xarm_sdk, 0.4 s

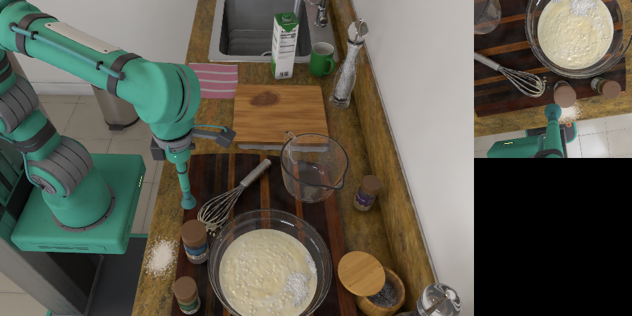R 393 -120 1115, 0 1 -100, 0 -100 -1, 40. Camera 519 -542 1786, -3 63 -77, 100 4 -1
arm.set_servo_cartesian([393.3, -120.2, 1115.2, -179.2, 0.1, -0.1])
arm.set_gripper_position(850)

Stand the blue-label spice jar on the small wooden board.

arm.set_servo_cartesian([399.2, -147.2, 1098.9, -180.0, 0.0, 0.0])
